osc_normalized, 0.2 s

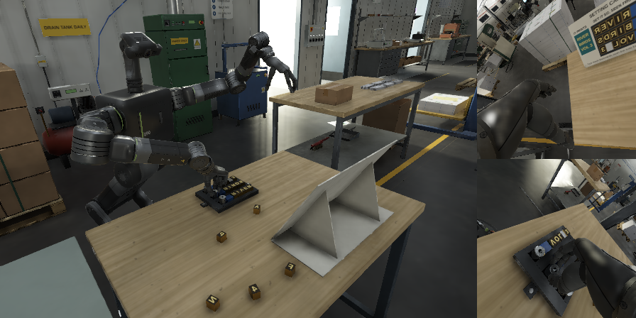R 441 -84 43, -1 -1 -100, 2 100 -1, 17, tips 14 31 124, 25 61 125, 7 63 125, -10 42 57, -22 41 51. L 540 339 357, 0 0 -100, -100 1 0, 96, tips 15 12 123, 21 -106 124, 4 -106 125, -13 -107 122, -28 -104 102. Base. Camera 980 -853 612, -44 79 -42, 88 47 -4

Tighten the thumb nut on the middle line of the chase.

[0.000, 0.000, 0.000, -0.001, 0.001, -0.313, 0.97, 0.007, 0.001, -0.004, 0.000, 0.000, 0.000, 0.000, 0.000, 0.000, -0.001, 0.007, -0.007, -0.003, 0.008, -0.002, 0.000, 0.000, 0.000, 0.000, 0.000, 0.000, -1.00, 0.000, 0.000, 0.000, 0.000, 0.000, 0.000, 0.000, 0.000, 0.000, 0.000, 0.000, 0.000, 0.000, 0.000, 0.000, 0.000, 0.000, 0.000]
